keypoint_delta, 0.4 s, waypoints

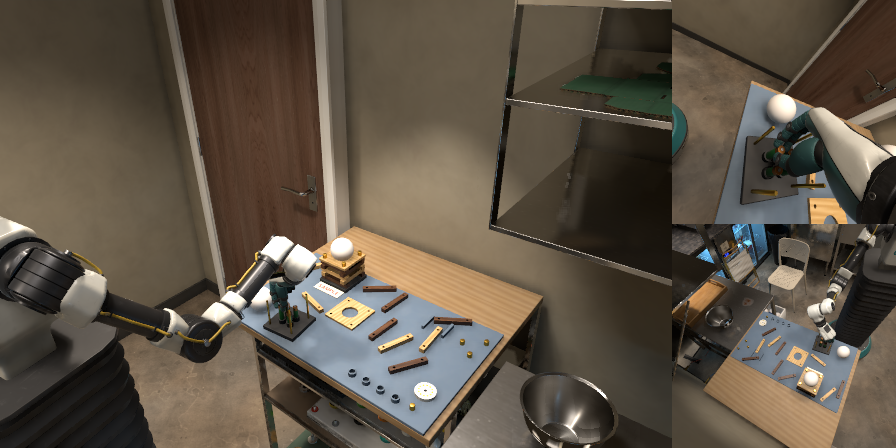R -200 896 1151, -6 100 -2, -50 -1 86, 6, tips 15 35 124, 24 56 126, 6 56 125, -10 43 57, -22 41 52. Base. Camera 983, -2 48 87, 100 5 0

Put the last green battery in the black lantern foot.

R501509500496500504502500494t502508497i499495498m500497499r500499500l501499501 B500500500
